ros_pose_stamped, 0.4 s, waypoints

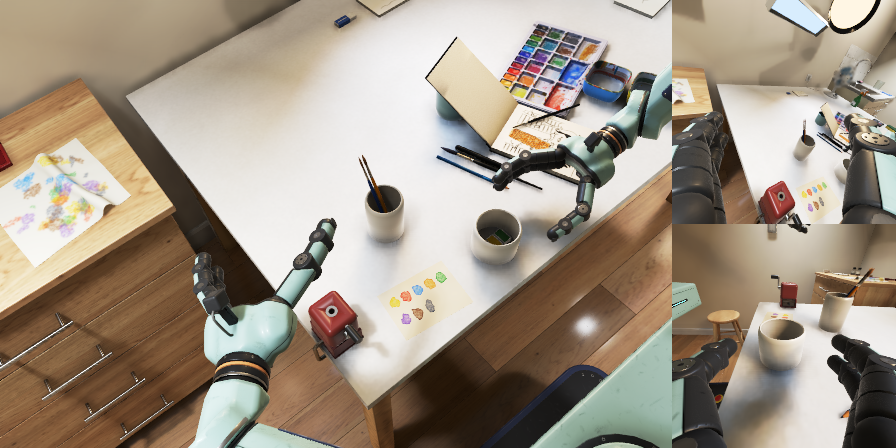R 487 -117 77, 9 96 -25, 100 -9 0, 124, tips 0 -74 177, 15 72 179, -15 72 179. L 561 373 345, 77 -58 -25, -49 -80 34, 152, tips 0 92 177, 15 -91 178, -15 -91 178. Camera 165 466 975, 49 -26 -83, -60 -80 -10
right_pose: {position: {x: 0.4871, y: -0.1169, z: 0.0767}, orientation: {x: -0.583, y: -0.535, z: -0.452, w: 0.412}}
right_gripper: {position: 0.1241}
right_thumb: {thumb_x: 0.0000, thumb_y: -0.0741, thumb_z: 0.1768}
right_index: {index_x: 0.0152, index_y: 0.0725, index_z: 0.1786}
right_middle: {middle_x: -0.0152, middle_y: 0.0725, middle_z: 0.1786}
left_pose: {position: {x: 0.5609, y: 0.3731, z: 0.3447}, orientation: {x: 0.784, y: -0.115, z: 0.535, w: 0.294}}
left_gripper: {position: 0.1523}
left_thumb: {thumb_x: 0.0000, thumb_y: 0.0921, thumb_z: 0.1765}
left_index: {index_x: 0.0152, index_y: -0.0907, index_z: 0.1780}
left_middle: {middle_x: -0.0152, middle_y: -0.0907, middle_z: 0.1780}

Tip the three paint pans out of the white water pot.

right_pose: {position: {x: 0.4877, y: -0.1130, z: 0.0741}, orientation: {x: -0.585, y: -0.535, z: -0.451, w: 0.411}}
right_gripper: {position: 0.1220}
right_thumb: {thumb_x: 0.0000, thumb_y: -0.0716, thumb_z: 0.1769}
right_index: {index_x: 0.0152, index_y: 0.0710, index_z: 0.1785}
right_middle: {middle_x: -0.0152, middle_y: 0.0710, middle_z: 0.1785}
left_pose: {position: {x: 0.5609, y: 0.3730, z: 0.3448}, orientation: {x: 0.784, y: -0.115, z: 0.535, w: 0.294}}
